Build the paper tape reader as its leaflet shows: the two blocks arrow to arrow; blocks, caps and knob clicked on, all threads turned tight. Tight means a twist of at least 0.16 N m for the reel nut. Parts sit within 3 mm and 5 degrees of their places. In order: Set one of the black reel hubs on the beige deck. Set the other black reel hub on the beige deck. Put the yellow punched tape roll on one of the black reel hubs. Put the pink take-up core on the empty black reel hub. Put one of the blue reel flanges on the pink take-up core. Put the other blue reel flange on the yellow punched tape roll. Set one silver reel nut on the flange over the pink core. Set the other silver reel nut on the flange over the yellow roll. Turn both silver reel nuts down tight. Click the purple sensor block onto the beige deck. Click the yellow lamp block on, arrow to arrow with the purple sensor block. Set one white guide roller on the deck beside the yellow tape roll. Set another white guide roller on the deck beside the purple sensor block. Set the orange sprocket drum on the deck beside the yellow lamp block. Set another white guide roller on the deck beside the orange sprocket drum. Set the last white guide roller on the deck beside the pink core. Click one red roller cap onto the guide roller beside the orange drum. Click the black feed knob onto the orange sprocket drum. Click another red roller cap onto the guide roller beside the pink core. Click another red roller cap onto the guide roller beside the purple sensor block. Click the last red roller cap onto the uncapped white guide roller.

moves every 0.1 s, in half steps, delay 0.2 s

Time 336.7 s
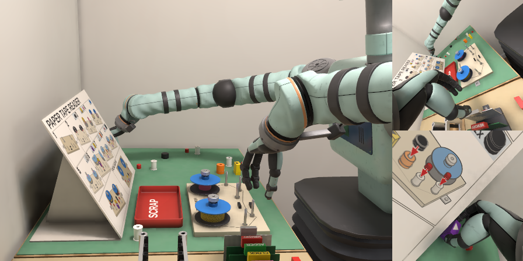C514 R431598549500600500401500510015t513520605i513560606m505536562e527542555 L533563410500600500543500410033t513483604i518438605m503438605e582503330

R504466500500498500500t500511497i501489497
R506446500502490501500t501510497m500500497
R510428502500480500500t501512497i501488497m500500497
R525416503500472500500
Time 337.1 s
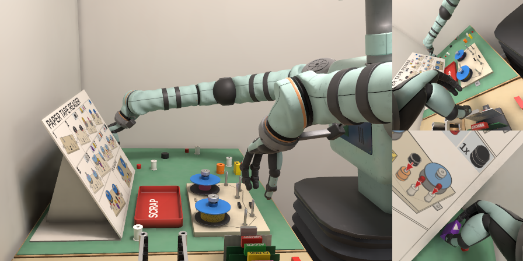C514 R431593549500600500400500509014t513521605i513559605m505536560e527540556 L533563411500600500543500410033t513483604i518438605m503438605e582503330

R539414504500466500500m500500497
R562426506498464499500
R583444508498464499500e559470569
R597466509500466500500m500500498
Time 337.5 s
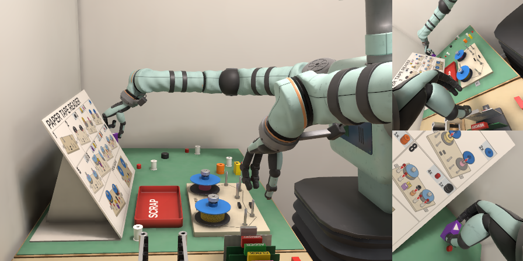C514 R437576549500600501401500486014t513521604i512558605m505537556e532534564 L533563410500600500543500410033t513483604i518438605m503438605e582503330

R605486505498466499500
R605494488499466497500
R601498470499466497500m500501498
R590498448499466497500
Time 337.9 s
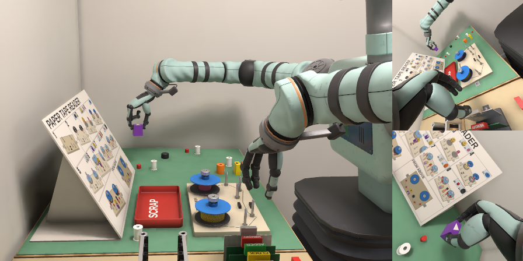C514 R459570550499600501408499461014t513521604i512558605m505537554e548527580 L533563411500600500543500410033t513483604i518438605m503438605e582503330

R578498429499464497500
R564498415499466497500
R553500409499468497500
R552502406499470497500
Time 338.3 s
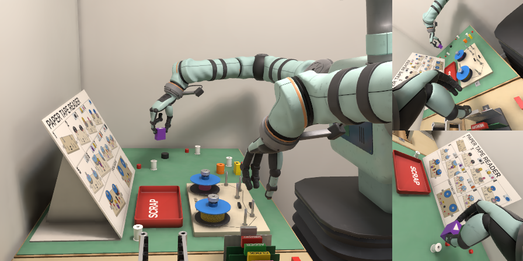C514 R477570537499600501421500438014t513521604i512558605m505538553e559523586 L533563411500600500543500410033t513483604i518438605m503438605e582503330

R558504409498472499500
R565504413498470499500
R570506417498468499500
R574508423498468499500
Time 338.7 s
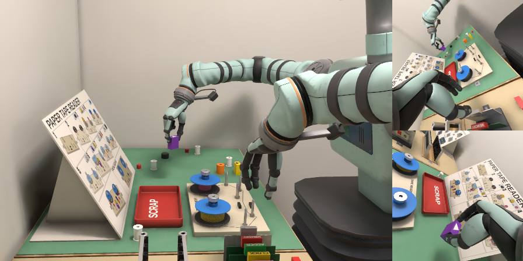C514 R488571517499600501437500422014t513521604i512558605m505538553e557524585 L533563411500600500543500410033t513483604i518438605m503438605e582503330

R577510426499468497500
R582512430499468497500
R585514434498470499500
R585514438498470499500
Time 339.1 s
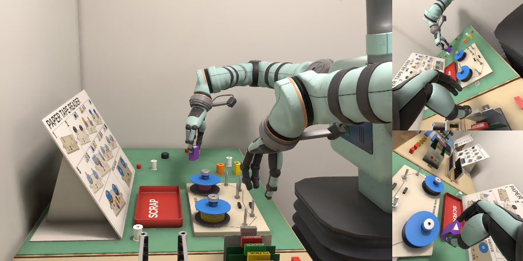C514 R504574500499600501458500409014t513521604i512558605m505538553e553528583 L533563411500600500543500410033t513483604i518438605m503438605e582503330

R586514441499468497500
R584518442501466498500
R579524444500466500500
R573532448498468499500
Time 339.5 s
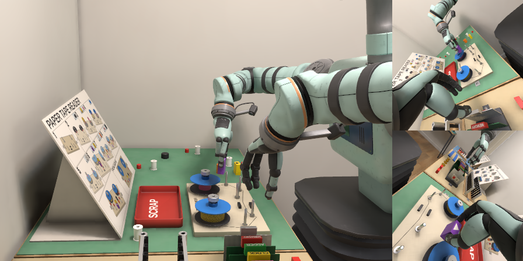C514 R523578486499600500481500402014t513521604i512558605m505538553e548534580 L533563411500600500543500410033t513483604i518438605m503438605e582503330

R564540456498472499500
R545542470500478500500
R525538486500484500500
R511522493
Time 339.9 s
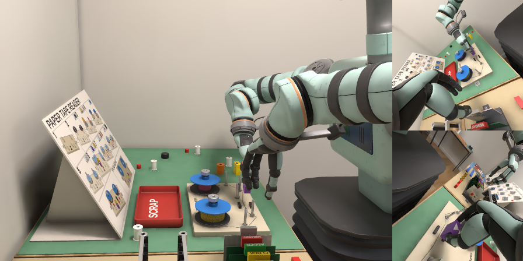C514 R537586475499600500504500400014t513521604i512558605m505538553e542544572 L533563410500600500543500410033t513483604i518438605m503438605e582503330

hold
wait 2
Rt500512497
hold
R500498504
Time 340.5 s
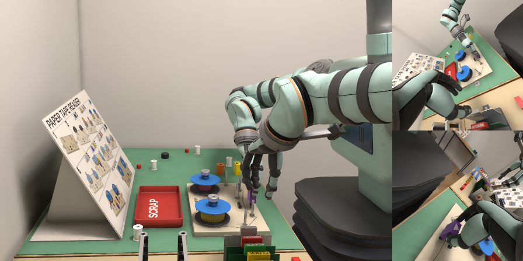C514 R539590474499600500509500400014t513521604i512558605m505538553e541549569 L533563410500600500543500410033t513483604i518438605m503438605e582503330

hold
hold
hold
R502504501500498500500
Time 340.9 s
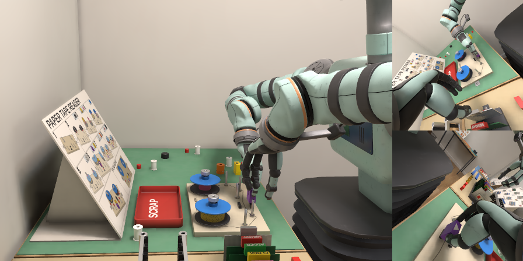C514 R539591474499600500509500400014t512521604i512558605m505538553e542549570 L533563410500600500543500410033t513483604i518438605m503438605e582503330

R502512501499498497500
R503512499
R503508499
R502504501
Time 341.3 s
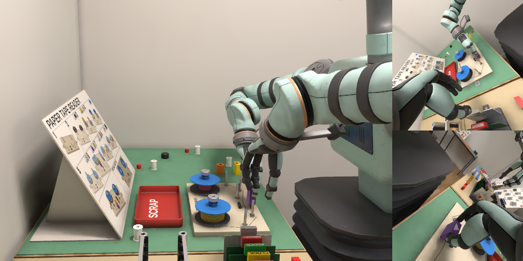C514 R539592474500600500510500400014t512521604i512558605m505538553e542550570 L533563410500600500543500410033t513483604i518438605m503438605e582503330

hold
hold
hold
Rt502521494i504479494m500500501
R502498501t504533486i506468486
